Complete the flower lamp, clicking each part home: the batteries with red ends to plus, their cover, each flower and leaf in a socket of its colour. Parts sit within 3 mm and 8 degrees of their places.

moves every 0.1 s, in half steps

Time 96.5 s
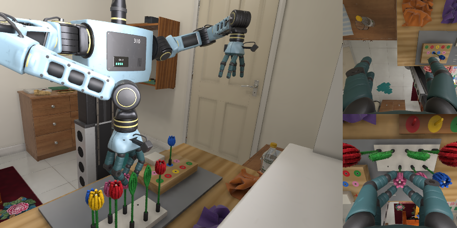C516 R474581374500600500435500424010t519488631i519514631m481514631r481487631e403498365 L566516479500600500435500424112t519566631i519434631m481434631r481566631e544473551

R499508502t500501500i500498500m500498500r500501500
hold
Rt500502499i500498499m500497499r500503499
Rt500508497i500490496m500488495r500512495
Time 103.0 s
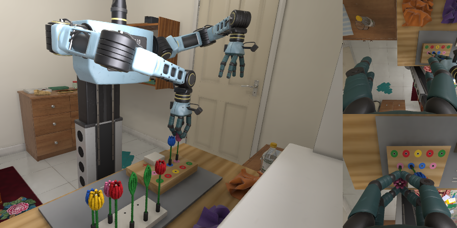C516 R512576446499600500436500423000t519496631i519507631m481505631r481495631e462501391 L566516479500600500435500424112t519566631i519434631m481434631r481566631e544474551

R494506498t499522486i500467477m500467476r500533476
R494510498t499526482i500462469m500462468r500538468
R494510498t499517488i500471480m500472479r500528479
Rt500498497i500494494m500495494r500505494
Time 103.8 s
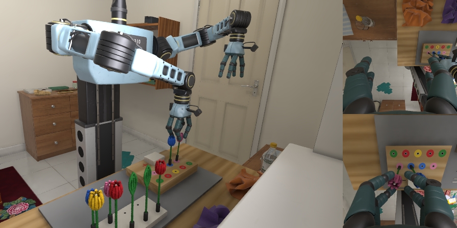C516 R512577446500600500436500423020t519481631i519518631m481518631r481483631e462502391 L566516479500600500435500424112t519566631i519434631m481434631r481566631e544474551

Rt500495501r500493501
Ri500501500r500494500
R497490500t499500500r500499500
R497478500t500502499r500502500
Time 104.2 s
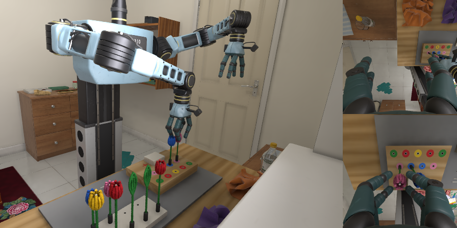C516 R512577446499600500436500423026t518478632i519520631m481520631r481477631e462502391 L566516479500600500435500424112t519566631i519434631m481434631r481566631e544474551

R497464498
R496458499t500506500i500496500m500495500r500505500
R491466506t500504500r500505500
R485480511t500505500i500496500m500495500r500505500
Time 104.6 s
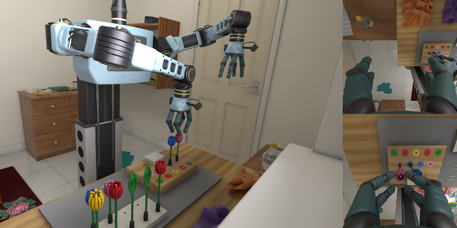C516 R511571446500600500436500423018t519483631i519517631m481516631r481483631e462499390 L566516479500600500435500424112t519566631i519434631m481434631r481566631e544474551

R480492515t500505500i500496500m500495500r500505500
R480498515t500505500i500496500m500495500r500505500
R482500512t500505500i500496500m500495500r500505500
R487504508t500505500i500496500m500495500r500505500
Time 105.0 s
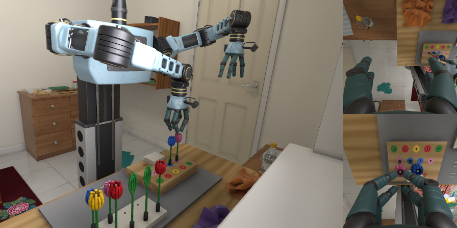C516 R509571448500600500436500423007t519489631i519513631m481511631r481488631e462499390 L566516479500600500435500424112t519566631i519434631m481434631r481566631e544474551

R492512504t500505500i500496500m500495500r500505500
R496520502t500505500i500496500m500495500r500505500
R497528500t500505500i500496500m500495500r500505500
R496530499i500496500r500504500
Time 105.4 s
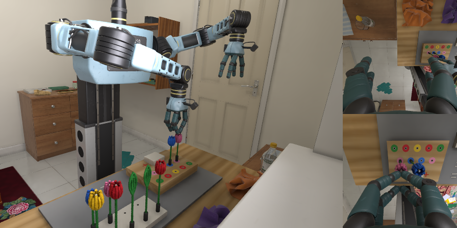C516 R509572449500600500436500423000t519495630i519509631m481506632r481492632e462499391 L566516479500600500435500424112t519566631i519434631m481434631r481566631e544473551

R494530498
Ri500496500
hold
hold
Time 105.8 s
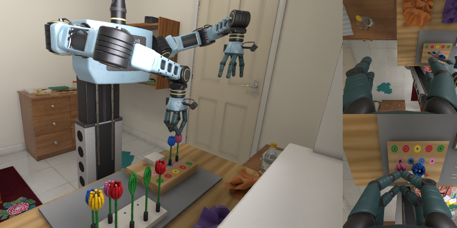C516 R508572449502600499436500423000t519496630i519509631m481506632r481493632e462499391 L565516479500600500435500424112t519566631i519434631m481434631r481566631e544473551

Rt500505498i500491497m500488495r500512495
Rt500517490i500473484m500470480r500530481
R497520498t500514491i500476486m500474482r500526483
R497504498t500502497i500490495m500489492r500511492
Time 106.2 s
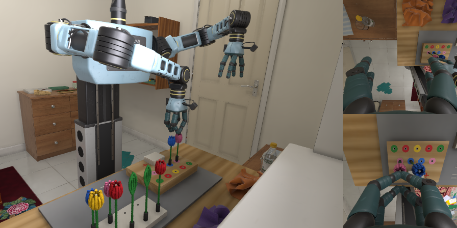C516 R508573449501600499436500423000t518497629i519507629m481505631r481495631e462500391 L566516479500600500435500424112t519566631i519434631m481434631r481566631e544474551

R492486490t500490501i500505501m500507498r500494498
R486470478t500486502i500512502m500513500r500487500
R475462456t500488502e467468460
R457468429e449470444
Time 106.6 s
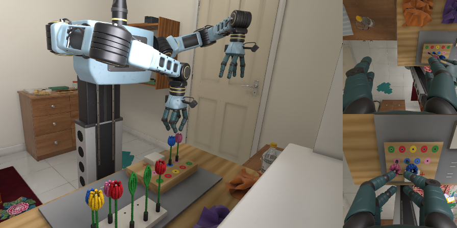C516 R506569445500600500436500423016t518483630i519516630m481516631r481484631e460498388 L566517479500600500435500424112t519566631i519434631m481434631r481566631e544474551

R444484402i500503501
R438496383
R435504374
R433506372
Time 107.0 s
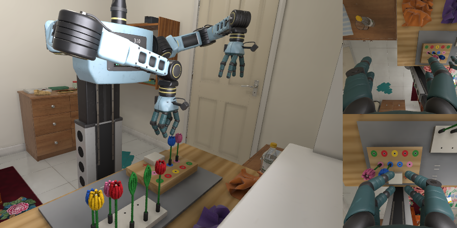C516 R497568426500600501436501423020t518482631i519518631m481518631r481482631e445494375 L566516479500600500435500424112t519566631i519434631m481434631r481566631e544473551

R432508371
R432510371
R432510371
R432512371497500500500
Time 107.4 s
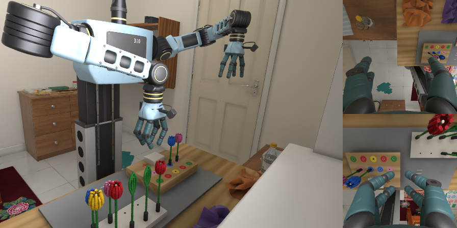C516 R486569405500600501436501423020t518482631i519518631m481518631r481482631e425494367 L566516479500600500435500424112t519566631i519434631m481434631r481566631e544473551

R432510371e386496481
R433510370e392496490
R432508371e399498498
R433506372e406502502
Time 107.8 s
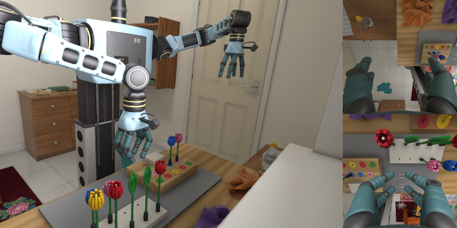C516 R475571384500600500436500423020t518482631i519518631m481518631r481482631e406494364 L566516479500600500435500424112t519566631i519434631m481434631r481566631e544473551

R436506382e417502507
R443504394e434502507
R455506417e455500508
R472512446
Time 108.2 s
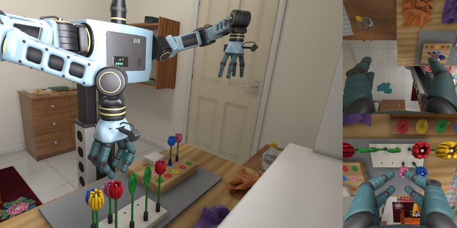C516 R467572367500600500436500423020t518482631i519518631m481518631r481482631e394494366 L566516479500600500435500424112t519566631i519434631m481434631r481566631e544473551

R485514472
hold
R497504498
hold
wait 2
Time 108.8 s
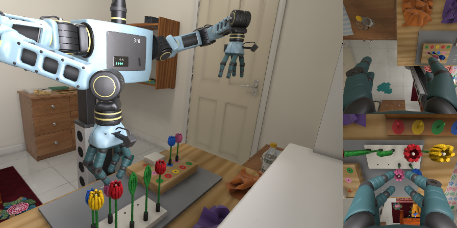C516 R466574364500600500436500423020t518482631i519518631m481518631r481482631e393494366 L566516479500600500435500424112t519566631i519434631m481434631r481566631e544473551

hold
R500498503
hold
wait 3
R498510503
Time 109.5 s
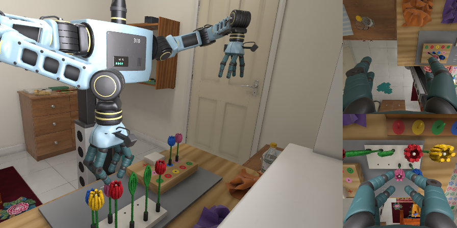C516 R466574364500600500436500423020t518482631i519518631m481518631r481482631e393494366 L566516479500600500435500424112t519566631i519434631m481434631r481566631e544473551

R499520504
R499534504
R499542502t500504500i500495500m500495500r500505500
R499540502
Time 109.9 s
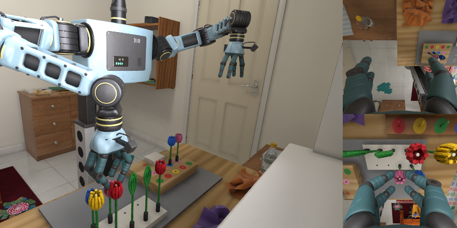C516 R466578365500600500436500423018t518483631i519517631m481517631r481482631e395496366 L566516479500600500435500424112t519566631i519434631m481434631r481566631e544473551

R497532500i500495500m500495500
R499518502t500500501i500498499m500499499r500501499
Rt500504499i500493498m500493498r500507498
Rt500509496i500486494m500486494r500515494
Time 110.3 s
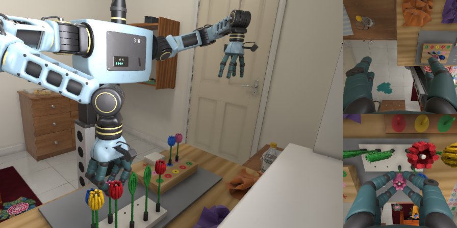C516 R466582365500600500436500423010t518486631i519512631m481513630r481487630e396497366 L566516479500600500435500424112t519566631i519434631m481434631r481566631e544473551

Rt500514494i500479490m500479490r500522490
Rt500513494i500480490r500520490
Ri500483491
Rt500509496i500484491m500484492r500517491
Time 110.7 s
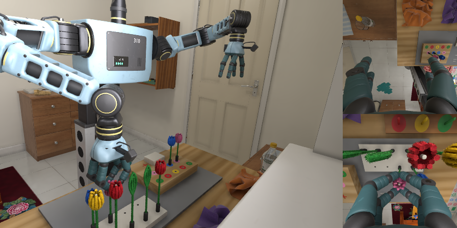C516 R466583365500600500436500423000t519492628i519506628m481505628r481493628e396497366 L566516479500600500435500424112t519566631i519434631m481434631r481566631e544473551

hold
Rr500516492
hold
Rt500498503i500502503m500502503r500499503
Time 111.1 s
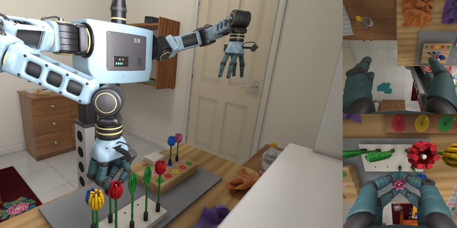C516 R466583365500600500436500423000t519493628i519504628m481505628r481494628e396497366 L566516479500600500435500424112t519566631i519434631m481434631r481566631e544473551

hold
Rt500499503i500501503m500500503r500501502
Rt500503501i500498501m500498501r500504500
Rt500504500r500504500
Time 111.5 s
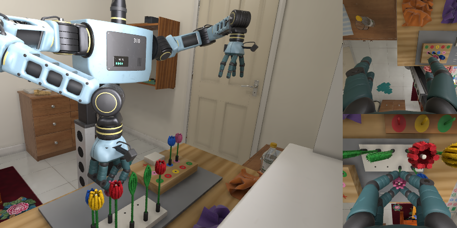C516 R466582365500600500436500423000t519492631i519506631m481507631r481492631e396497366 L566516479500600500435500424112t519566631i519434631m481434631r481566631e544473551

Rt500504499i500495498m500494498r500506498
R497494500t500509496i500485493m500485493r500515493
R497482500t500514492i500477487m500477487r500523487
R499462502t499515492i500477487m500476486r500524486
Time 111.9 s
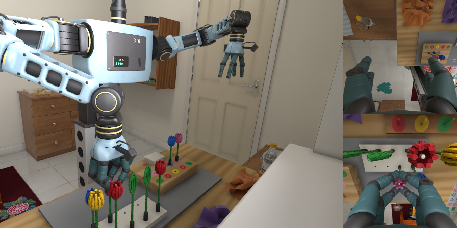C516 R466582365500600500436500423000t519494631i519505631m481505631r481494632e395497366 L566516479500600500435500424112t519566631i519434631m481434631r481566631e544473551

R499442504
R505438518
R514450536
R527470563
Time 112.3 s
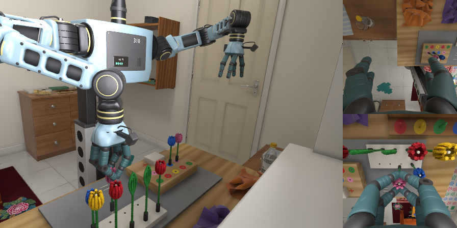C516 R467573367500600500436500423000t519494630i519505631m481504631r481494631e394495366 L566516479500600500435500424112t519566631i519434631m481434631r481566631e544473551

R540484589e550490491 Le501502498
R548494609e569494489
R551498622501502498500e585496494
R552498624e594500498
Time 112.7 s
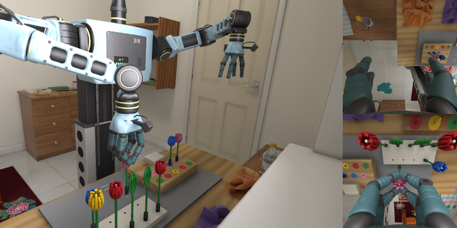C516 R474571383500600499436499423000t519494630i519505631m481504631r481494631e403493365 L566516479500600500435500424112t519566631i519434631m481434631r481566631e544473551

R552498627e601500502
R554500626
R552500624
R549500618
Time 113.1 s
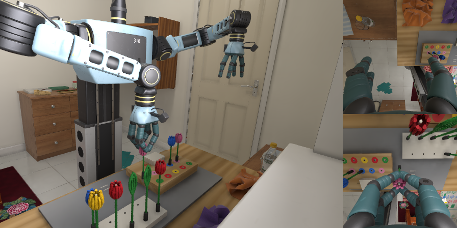C516 R483571403500600499435500424000t519494630i519505631m481504631r481494631e420494365 L566516479500600500435500424112t519566631i519434631m481434631r481566631e544473551

R543498606
R535498586
R524498560
R514504536
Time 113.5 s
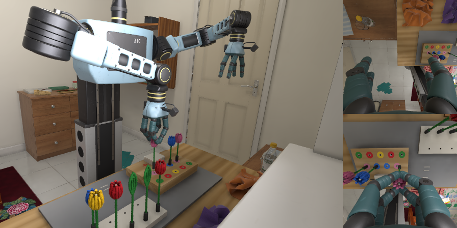C516 R490571419500600499435500424000t519494630i519505631m481504631r481494631e435495370 L566516479500600500435500424112t519566631i519434631m481434631r481566631e544473551

R505512518
R500516507
hold
R497506500
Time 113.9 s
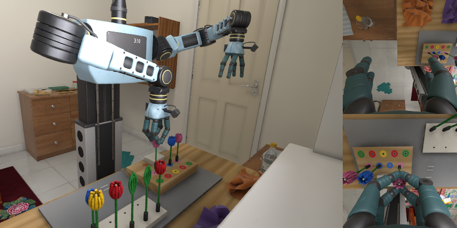C516 R491573421500600500435500424000t519494630i519505631m481504631r481494631e437497371 L566516479500600500435500424112t519566631i519434631m481434631r481566631e544474551

hold
hold
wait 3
R497498498
hold
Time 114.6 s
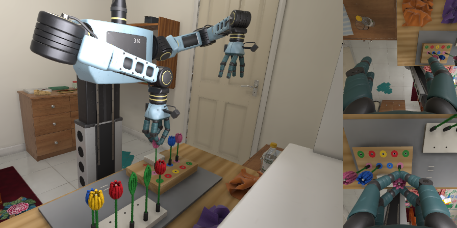C516 R491573421501600500435500424000t519494630i519505631m481504631r481494631e437497371 L566516479500600500435500424112t519566631i519434631m481434631r481566631e544474551

hold
hold
R493502500
R490504500
R490508500
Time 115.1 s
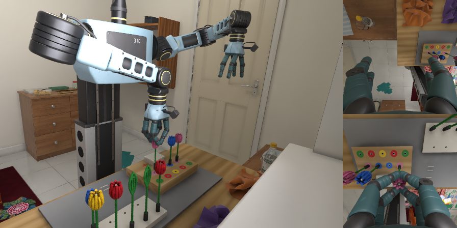C516 R490574421501600500435500424000t519494630i519505631m481504631r481494631e436497370 L566516479500600500435500424112t519566631i519434631m481434631r481566631e544474551

R493510500
R496512499
R496514499
R497512500
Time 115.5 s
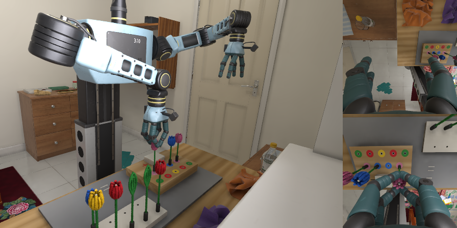C516 R490576421501600500435500424000t519494630i519505631m481504631r481494631e436498370 L566516479500600500435500424112t519566631i519434631m481434631r481566631e544474551

hold
R497502500
hold
hold
R500504500t500521487i500467476m500467476r500534475
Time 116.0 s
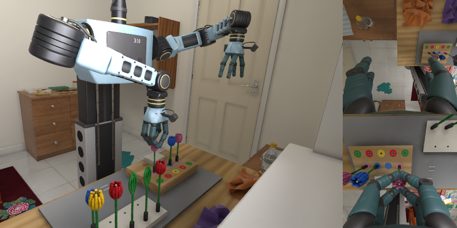C516 R490576421501600500435500424000t519495630i519505631m481504631r481494631e436498371 L566516479500600500435500424112t519566631i519434631m481434631r481566631e544474551

R503510500t500526483i500462469m500462468r500539468
R504510501t500517489i500472480m500472479r500529479
Rt500500498i500495495m500495495r500506494
Rt500487501i500513500m500514500r500488500
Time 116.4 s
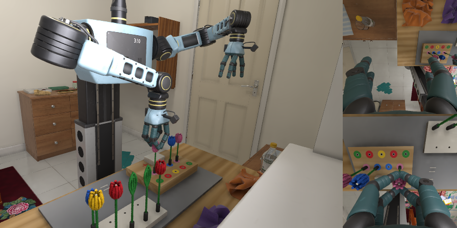C516 R491578421501600500435500424000t519493630i519505630m481505630r481493630e437499371 L566516479500600500435500424112t519566631i519434631m481434631r481566631e544474551

Rt500486502i500516501m500516501r500486501
Rr500488501
Rt500495500i500511501m500510501
Ri500505500m500505500r500497500
